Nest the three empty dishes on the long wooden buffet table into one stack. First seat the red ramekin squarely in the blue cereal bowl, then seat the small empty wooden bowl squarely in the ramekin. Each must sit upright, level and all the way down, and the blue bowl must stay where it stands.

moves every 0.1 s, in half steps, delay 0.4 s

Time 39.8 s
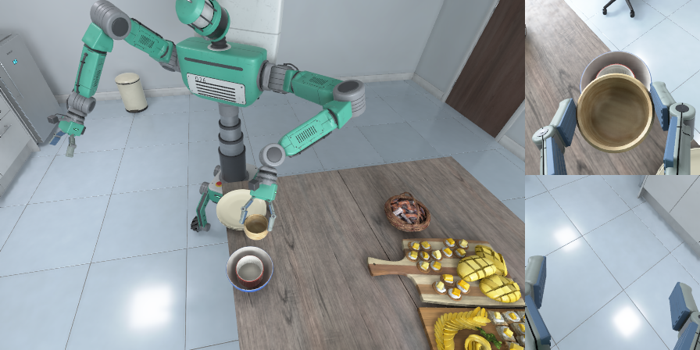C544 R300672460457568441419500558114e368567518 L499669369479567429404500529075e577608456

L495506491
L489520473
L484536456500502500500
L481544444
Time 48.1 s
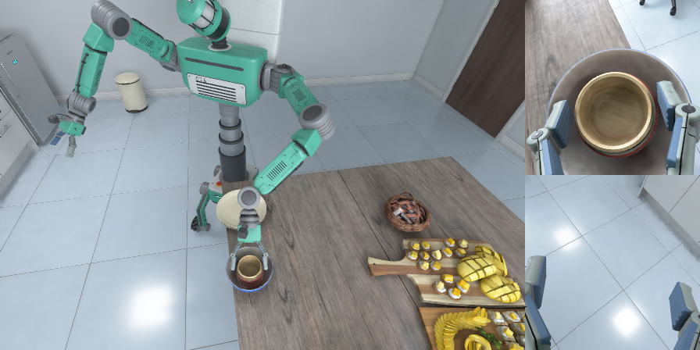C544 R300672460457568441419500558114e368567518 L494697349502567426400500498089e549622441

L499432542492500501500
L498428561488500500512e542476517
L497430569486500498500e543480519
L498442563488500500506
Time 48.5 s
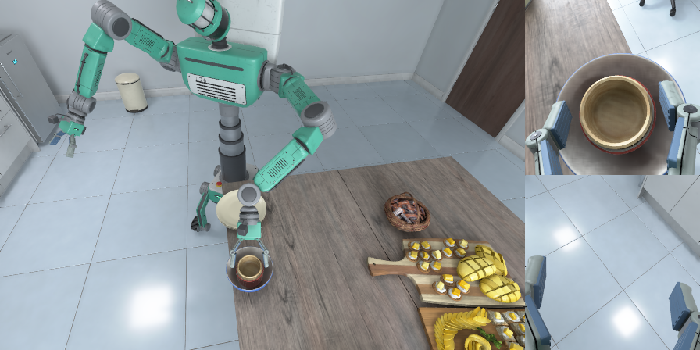C544 R300672460457568441419500558114e368567518 L494691351502567426400500498098e552618442

L498456547490500499500
L500474530
hold
L499496504
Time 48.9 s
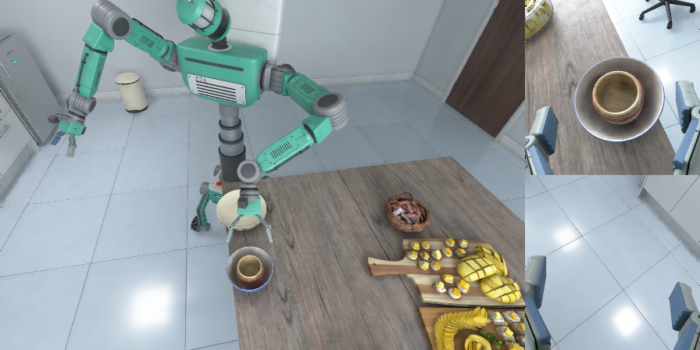C544 R300672460457568441419500558114e368567518 L494678363501560420400500498114e560614446

hold
hold
hold
hold
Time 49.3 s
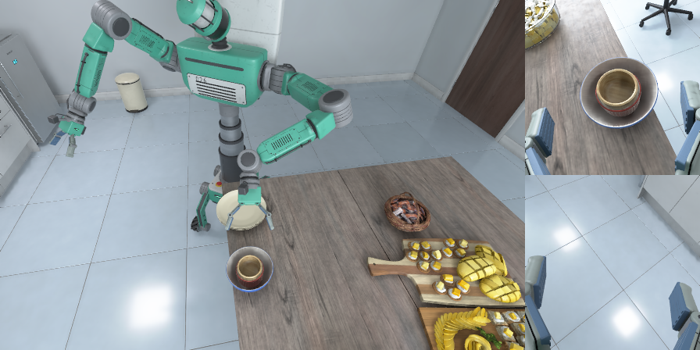C544 R300672460457568441419500558114e368567518 L494674368502558418400500498116e564612448

hold
hold
hold
hold
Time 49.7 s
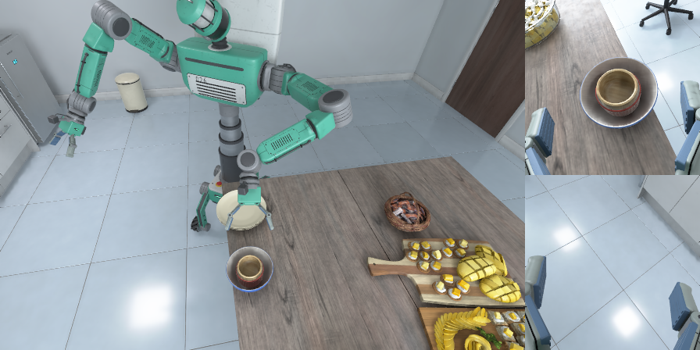C544 R300672460457568441419500558114e368567518 L494674368502558418400500498116e564612448

hold
hold
hold
hold
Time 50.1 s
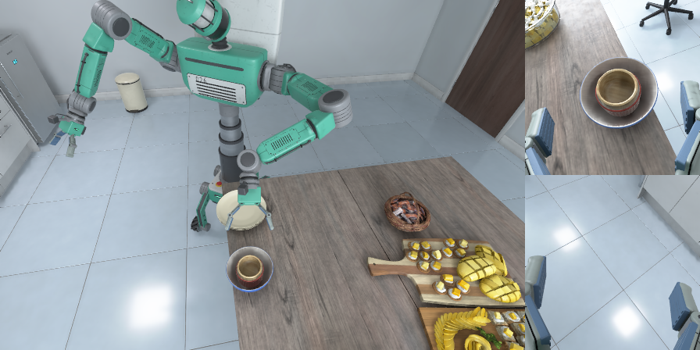C544 R300672460457568441419500558114e368567518 L494674368502558418400500498116e564612448

done
